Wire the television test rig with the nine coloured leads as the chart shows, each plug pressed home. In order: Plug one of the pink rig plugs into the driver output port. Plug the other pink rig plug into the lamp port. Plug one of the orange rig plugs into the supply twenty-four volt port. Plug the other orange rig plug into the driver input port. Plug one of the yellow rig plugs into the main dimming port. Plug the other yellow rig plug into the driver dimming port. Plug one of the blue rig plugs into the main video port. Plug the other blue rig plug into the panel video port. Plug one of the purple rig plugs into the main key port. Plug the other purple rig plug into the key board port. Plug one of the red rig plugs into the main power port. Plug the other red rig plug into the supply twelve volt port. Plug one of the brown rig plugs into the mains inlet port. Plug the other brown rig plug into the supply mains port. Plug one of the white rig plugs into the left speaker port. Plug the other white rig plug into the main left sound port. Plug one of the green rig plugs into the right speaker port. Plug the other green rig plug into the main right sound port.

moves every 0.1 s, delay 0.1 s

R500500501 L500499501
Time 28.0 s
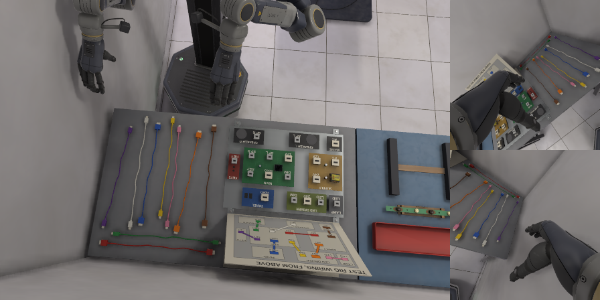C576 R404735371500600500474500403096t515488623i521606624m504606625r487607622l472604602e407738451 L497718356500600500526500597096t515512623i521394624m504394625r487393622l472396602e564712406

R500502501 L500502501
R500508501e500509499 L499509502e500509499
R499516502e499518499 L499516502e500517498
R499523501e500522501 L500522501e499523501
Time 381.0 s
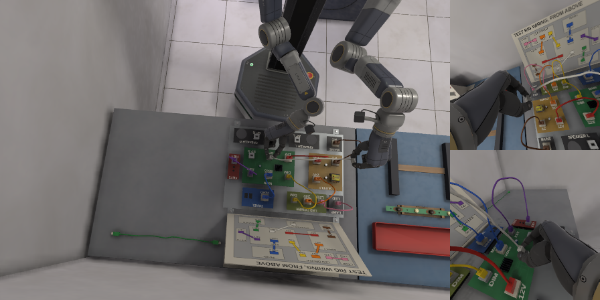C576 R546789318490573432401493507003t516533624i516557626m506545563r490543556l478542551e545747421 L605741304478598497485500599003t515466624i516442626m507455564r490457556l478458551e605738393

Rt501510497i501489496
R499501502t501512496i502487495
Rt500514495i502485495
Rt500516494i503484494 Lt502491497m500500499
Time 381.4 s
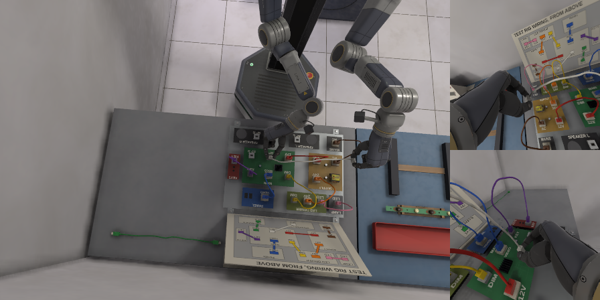C576 R545789318490573432400493507003t517533624i516557626m506545563r490543556l478542551e544747421 L605741304478598497485500599003t515466624i516442626m507455564r490457556l478458551e605738393

Rt500518494i503482493
Rt500519493i504480491
hold
hold
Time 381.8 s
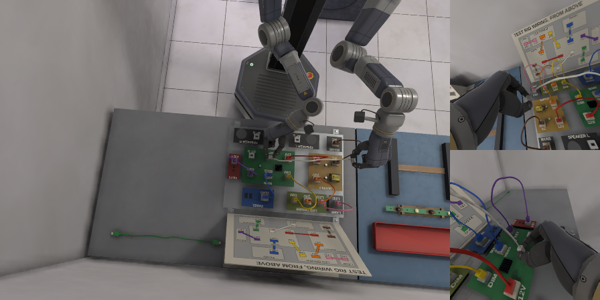C576 R545789319490573432400493507002t517534624i517557626m506545563r490543556l478542551e544747421 L605741304478598497485500599003t516466624i516442626m507455563r490457556l478458551e605738393

R500499501505499501500
R500498501510499502500t504517494i497483492
R500498501512500502500t505515495i496485494
R501499501512500502500t507509497i496490496
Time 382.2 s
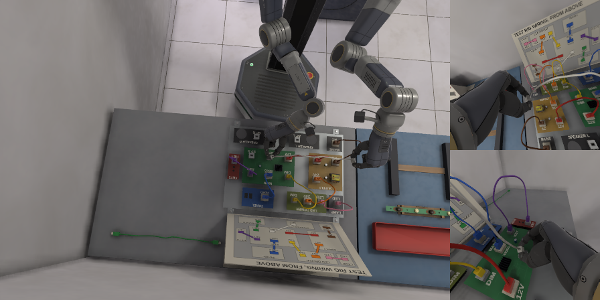C576 R545789319489578438401491505001t513534624i522556626m506545563r490543556l478542551e545746420 L605741304478598497485500599003t516466624i516442626m507455563r490457556l478458551e605738393

R501500502513499502500t507512497
R501500502512499502500t505514496i502486495
R501499501507499501500t501517494i503485494
Rt499518494i503482493
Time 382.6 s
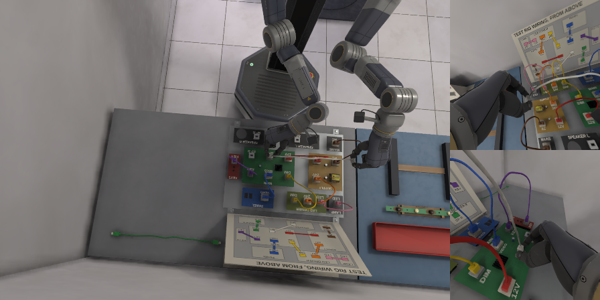C576 R546789319487587453401486502002t519533624i516557626m506545563r490543556l478542551e548741414 L605741304478598497485500599003t516466624i516442626m507455563r490457556l478458551e605738393

Rt499519493i503480492
hold
Rt500521492i503477490
R499500502500499500500t501520492
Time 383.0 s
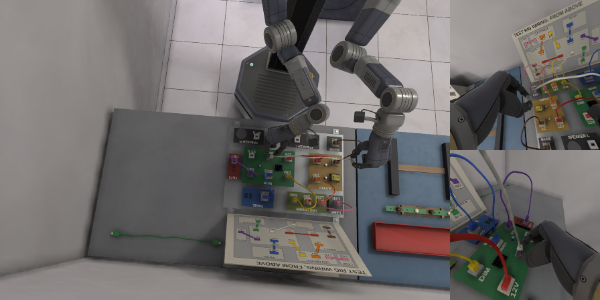C576 R546789319487588455401486502002t518534624i521557626m506545563r490543556l478542551e548740414 L605741304478598497485500599003t516466624i516442626m507455563r490457556l478458551e605738393

R498501503500497500500t503517494i500480491
R498502503500496500500t503521492i504478491
R499502503500496500500t502524490i503475488
R498502502500496500500t503527489i498472485
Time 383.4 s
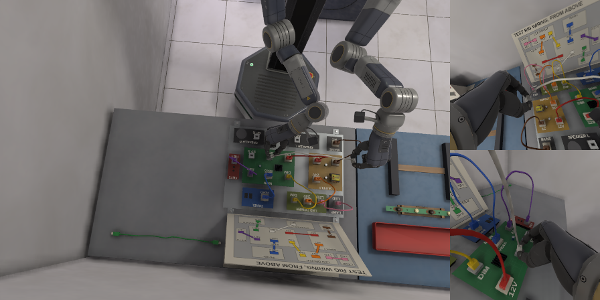C576 R546790320489588454401486498001t517534624i524556626m506545563r490543556l478542551e547742415 L605741304478598497485500599003t516466624i516442626m507455563r490457556l478458551e605738393

R499504502t504529487i502469483
Ri506470485
R500503502501499500500i506471485
hold
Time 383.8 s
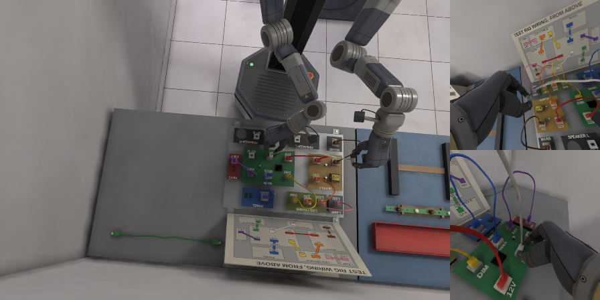C576 R546790320490588454401486495001t519534624i516557626m506545563r490543556l478542551e546744417 L605741304478598497485500599003t516466624i516442626m507455563r490457556l478458551e605738393

hold
R500504502
R500505502500500499500t500528487i506470485
R500506502
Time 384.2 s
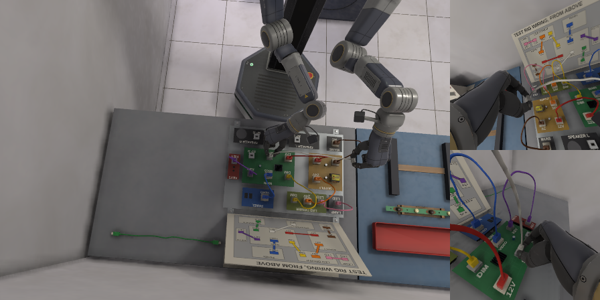C576 R546790320490588454401486494001t519535624i516557626m506545563r490543556l478542551e546744417 L605741304478598497485500599003t516466624i516442626m507455563r490457556l478458551e605738393

R500507502
R500507502
R500508501
R500509501t498526488i506469484
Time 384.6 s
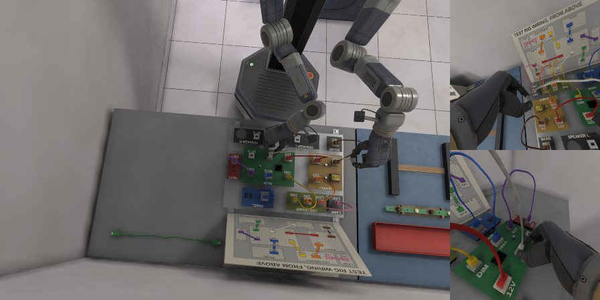C576 R546791320491588453401487494001t520536623i516558626m506545563r490543556l478542551e546744417 L605741304478598497485500599003t516466624i516442626m507455563r490457556l478458551e605738393

R500510502
hold
hold
hold
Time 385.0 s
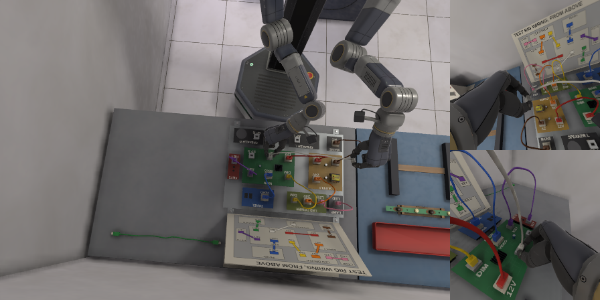C576 R546792320491588453401487494000t519536623i516558626m506545563r490543556l478542551e546744417 L605741304478598497485500599003t516466624i516442626m507455563r490457556l478458551e605738393

R499503501t498516494i503480492
R499500501t500503499i501496499
Rt500499500i500501500
R499500501t500498500i500503500
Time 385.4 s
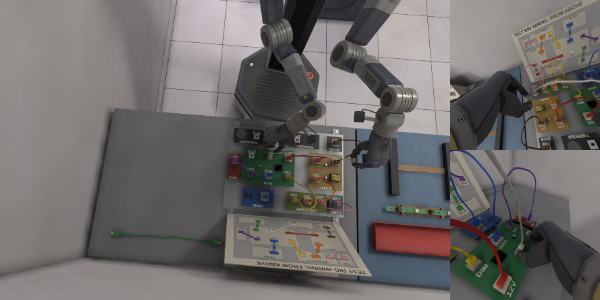C576 R545791320491588454401487494002t519535623i516558626m506545563r490543556l478542551e546744417 L605741304478598497485500599003t516466624i516442626m507455563r490457556l478458551e605738393

R499496501t500497500i500503500
R500490501t499494500i499508499m500500502r500499501l500499501
R500478501t497490500i499510499r500500503l501497503
R500467501501499500500t497493501i500507500m500499507r500499504l501497504 L499500502499499500500
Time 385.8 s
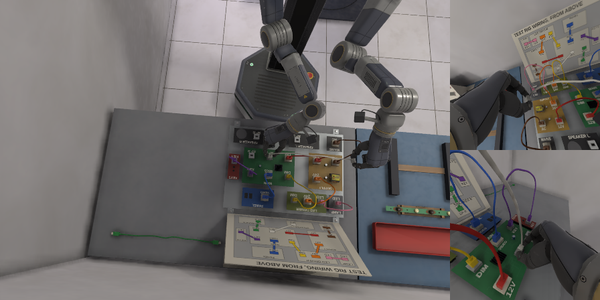C576 R545790320491588454401487494008t519531624i516562626m506545563r490543556l478542551e545744417 L605741304478598497485500599003t516466624i516442626m507455563r490457556l478458551e605738393

R499458501502496501500t497497501i500503500m500499504r500497505l501499505 L497501505499497501500
R499452501504492501500m500499507r500498506l501500503 L493502508498494501500
R499449501506489502500m500500505r500500504 L488503514496490502500
R497450501507487502500m500500505r500501503l500500502 L485503519495486504500
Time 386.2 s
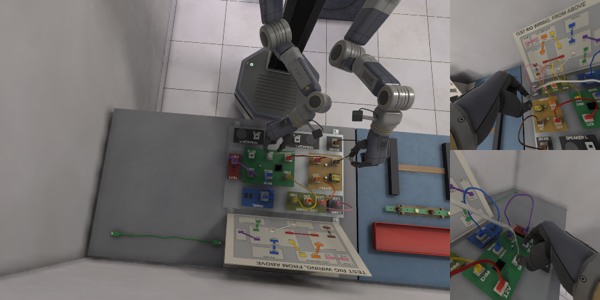C576 R546773320493590457402486487017t516524625i515570626m506543569r490540562l479539556e545744417 L604742305478597494480501598003t516466624i516442626m507455563r490457556l478458551e604740396

R492457506507486502500r500500502 L483504521494484505500
R486466512507486503500l500500502 L482505521494484505500
R477478519508485503500 L482505521494484504500
R470487524508484503500l501500501 L482505521494483504500
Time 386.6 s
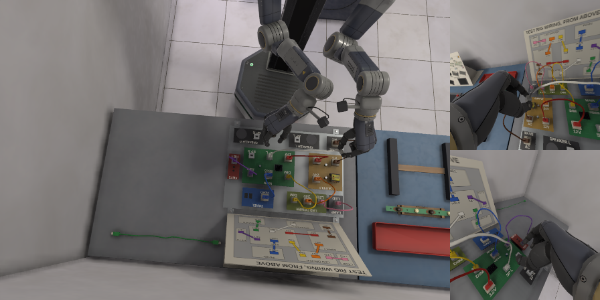C576 R542754323498594466407485466017t516524625i515570625m506543574r490541565l478539558e542744416 L596744313474594480458508591003t516466624i516442626m507455563r490457556l478458551e602747408

R467491527508484503500 L482506521495483505500
R467491528509485503500 L482505521495484505500
R467491528509485503500 L482505520494484504500
R467492528509484503500 L483505520494484504500
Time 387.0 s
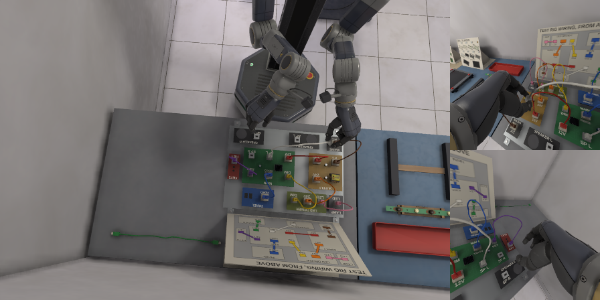C576 R528749334501598478419488443017t516524625i515570625m506543574r490541566l479539559e534749422 L588746321475590465436512576003t516466624i516442626m507455563r490457556l478458551e602752420

R467492528508484503500 L483506521495484505500
R468491528508484502500 L482506521495483505500
R469491527509485502500 L482506520494483505500
R470492525508486503500 L482506519494484505500
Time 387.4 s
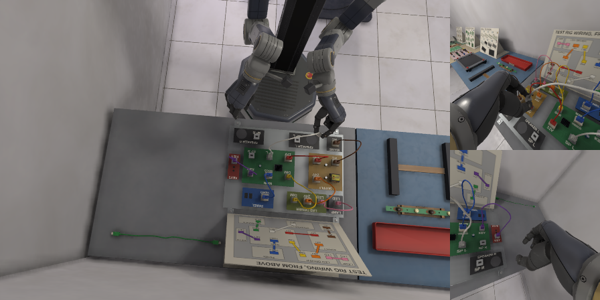C576 R513745347501600491436493423017t516524625i515570625m506543574r490541566l479539559e528752426 L580749329480585451418513556003t516466624i516442626m507455563r490457556l478458551e602753426

R477494520506488503500 L485513517495484505500i501511496
R486496514504492502500 L488521514495484504500
R494497507 L493533509495485504500t502491497
R499498502501499500500 L497543505495486504500i501510497
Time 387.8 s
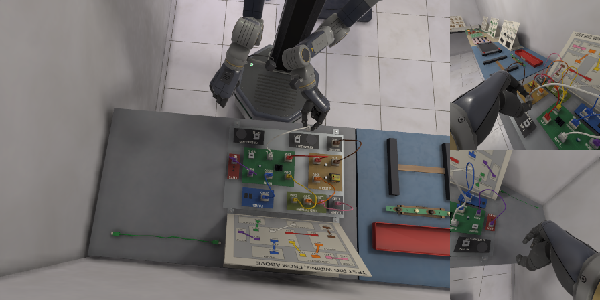C576 R503743355498600500451499413017t516524625i515570625m506543574r490541566l479539559e524752426 L573755336488579440406511533003t516467624i516442626m507455563r490457556l478458551e600753429

L500547502495487504500
L500546501496490504500
L501541501498494503500t501489497i502512496
L501534501500497501500t501487496i502514495
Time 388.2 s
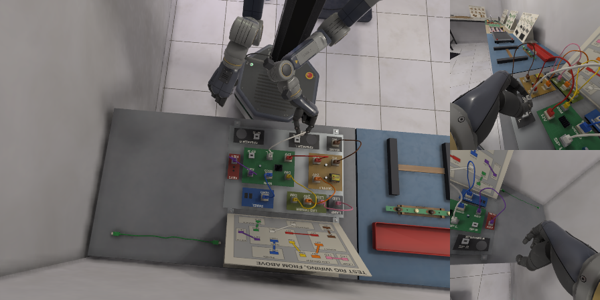C576 R502743356498600501451500413017t516524625i515570625m506543574r490541566l479539559e523752425 L572774337496573432401508514003t517466624i516442626m507455563r490457556l478458551e601754430

L501523501t501485496i503516494
L501514501500500501500t501483495i503518493
L501507501t501485495i503516494r500500499
Lt501491497i502510496
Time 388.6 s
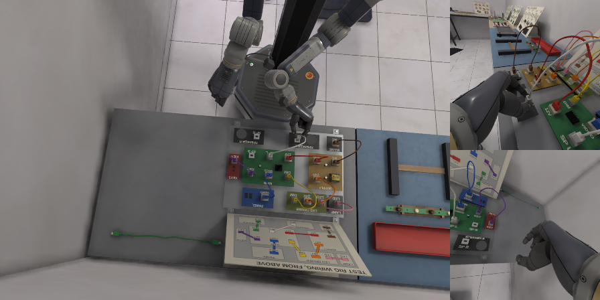C576 R502743356498600501451500413017t516524625i515570625m506543574r490541566l479539559e523752425 L573786337497573432401507511002t516466624i516442626m507455563r490457556l478458551e601754430

hold
Lt500491497
Li501510497
hold
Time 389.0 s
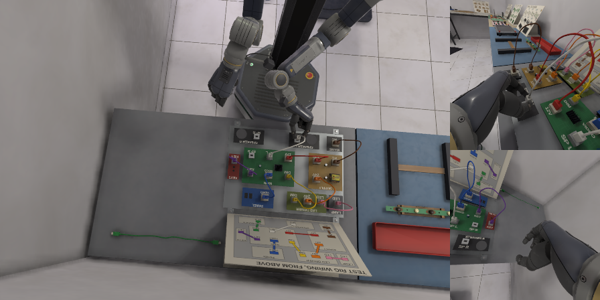C576 R502743356498600501451500413017t516524625i515570625m506543574r490541566l479539559e523752425 L573787337497573432401507511003t516466624i516442626m507455563r490457556l478458551e601754430

hold
R502499501 L502499500
hold
hold
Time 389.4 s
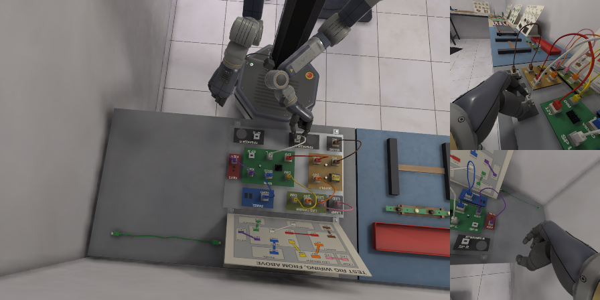C576 R502743356498600501451500413017t516524625i515570625m506543574r490541566l479539559e523752425 L573786337497573432401507511003t516466624i516442626m507455563r490457556l478458551e602754430

hold
L501502501499499499500
L502505502499499498500
L502505502
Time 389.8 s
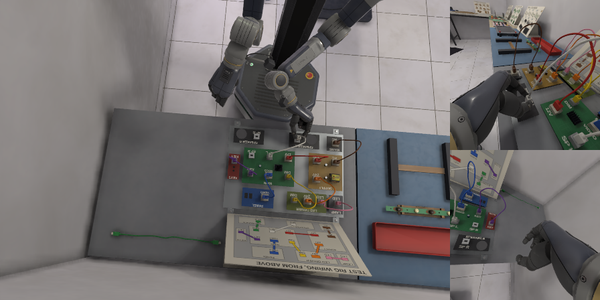C576 R502742356498600501451500413017t516524625i515570625m506543574r490541566l479539559e523752425 L573787337499573431401508510003t516466624i516442626m507455563r490457556l478458551e601754430

L501505501e497499502
L500504501
L498501501
L498500501
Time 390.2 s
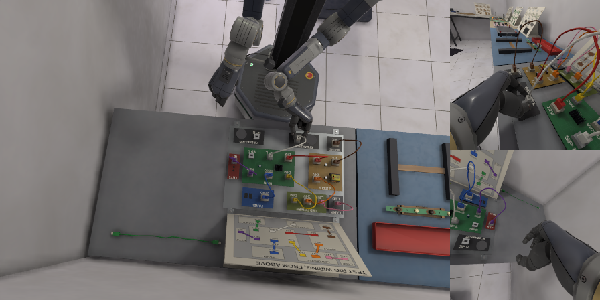C576 R502742356498600501451500413017t516524625i515570625m506543574r490541566l479539559e523752425 L573789337499573431401509510003t516466624i516442626m507455563r490457556l478458551e601754430

L498501501
L502501500
L504501500i502512496
Lt500488497i502514495
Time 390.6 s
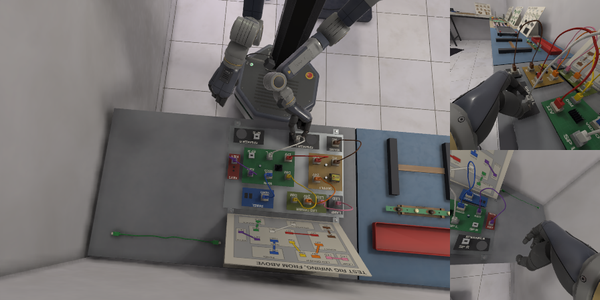C576 R502742356498600501451500413017t516524625i515570625m506543574r490541566l479539559e523752425 L573789337499573431401508510003t516466624i516442626m507455563r490457556l478458551e600753430

L501501501t500486496i503516494
Lt500484495i503517493
Lt501482494i504519493
Lt501480493i504521492
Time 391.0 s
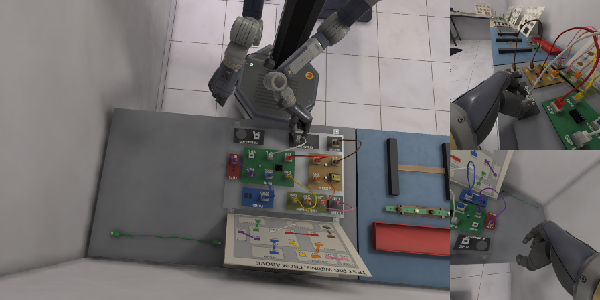C576 R502742356498600501451500413017t516524625i515570625m506543574r490541566l479539559e523752425 L573790337499573431401508510002t516466624i516443626m507455563r490457556l478458551e601754430

hold
Li497520491
Lt507488496i491514493
Lt507496500i489506498
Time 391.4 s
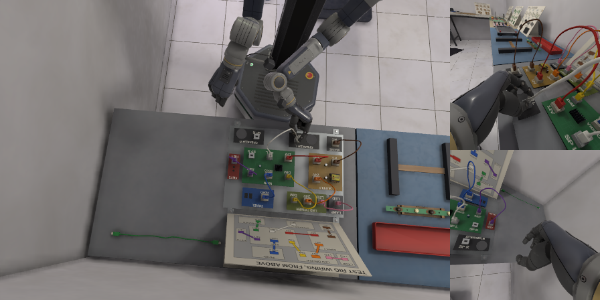C576 R502743356498600501451500413017t516524625i515570625m506543574r490541566l479539559e523752425 L573790337499573431401508510000t508460622i528448625m507455563r490457556l478458551e601754430

Li493508497
R501500501 L501499501t508489497i500513495
Lt503485495i502516494
L501498500t501486496i502514495
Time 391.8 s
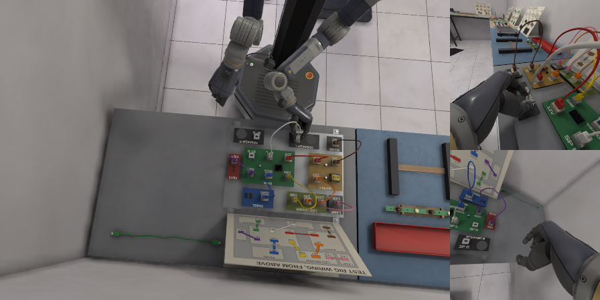C576 R502743356498600501451500413017t516524625i515570625m506543574r490541566l479539559e523752426 L573789337499573431401509510002t511467624i516443626m507455563r490457556l478458551e601754430

Lt501489497i502511496
hold
L500500501
L500501501
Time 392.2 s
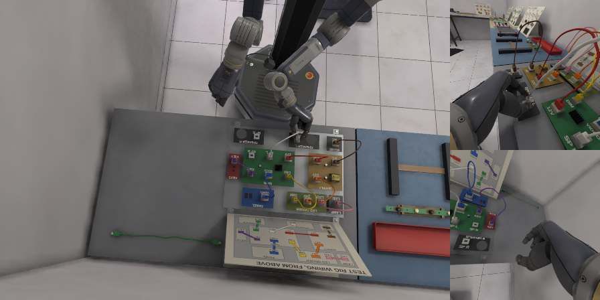C576 R502743356498600501451500413017t516524625i515570625m506543574r490541566l479539559e523752426 L573789337499573431401508510001t508466624i517444626m507455563r490457556l478458551e601754430

hold
L501501501
hold
hold
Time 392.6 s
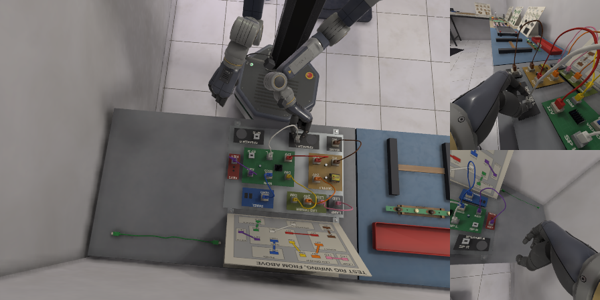C576 R502743356498600501451500413017t516524625i515570625m506543574r490541566l479539559e523752426 L573789337499573431401508510001t508466624i517444626m507455563r490457556l478458551e601754430

Lt503487496i501513495
L501499500t504489497i501511496
L501497500t503487496i501513495
L501495501t505490498i501510497
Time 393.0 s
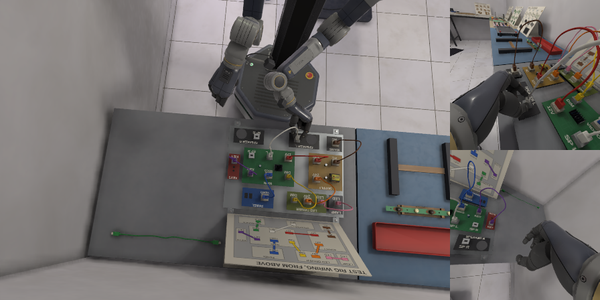C576 R502743356498600501451500413017t516524625i515570625m506543574r490541566l479539559e523752426 L573789337499573431401509510001t507466624i517444626m507455563r490457556l478458551e601754430

L500493501500500500500
L500495501t505491498
hold
L501499501
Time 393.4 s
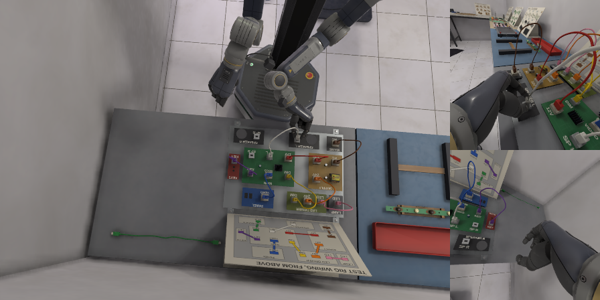C576 R502743356498600501451500413017t516524625i515570625m506543574r490541566l479539559e523752426 L573787337499573431401509510002t507466624i516444626m507455563r490457556l478458551e601754430

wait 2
L500499501502494503500
L500498500503488506500
L500498500504486507500
L501499500504485508500
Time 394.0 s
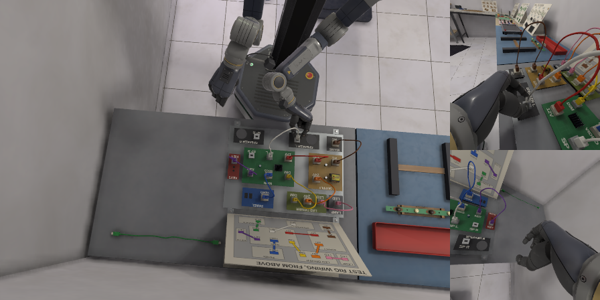C576 R502743356498600501451500413017t516524625i515570625m506543574r490541566l479539559e523752426 L573787337502574433400504502002t507466624i516444626m507455563r490457556l478458551e597752429

L501498500504485508500
L501498500504487507500
L501499500502492504500
hold
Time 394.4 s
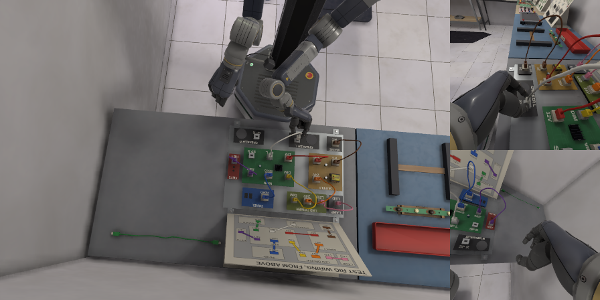C576 R502743356498600501451500413017t516524625i515570625m506543574r490541566l479539559e523752426 L573787337507579439402493480002t507466624i516444626m507455563r490457556l478458551e590746423

hold
hold
hold
hold
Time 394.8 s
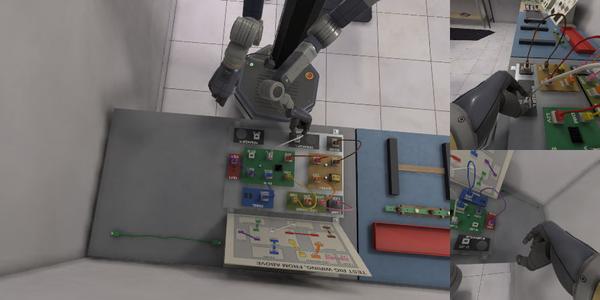C576 R502743356498600501451500413017t516524625i515570625m506543574r490541566l479539559e523752426 L573787337508579439403492477002t507466624i516444626m507455563r490457556l478458551e589746423

L501500501
hold
hold
hold
hold
